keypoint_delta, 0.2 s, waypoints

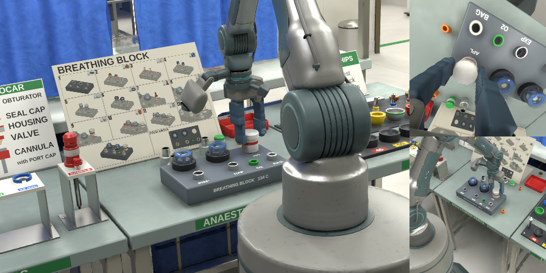R 56 582 1593, 1 100 -1, -82 0 -58, 46. Base. Camera 673, -2 34 94, 100 6 0

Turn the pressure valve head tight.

R497499509505501472491500532 B500500500
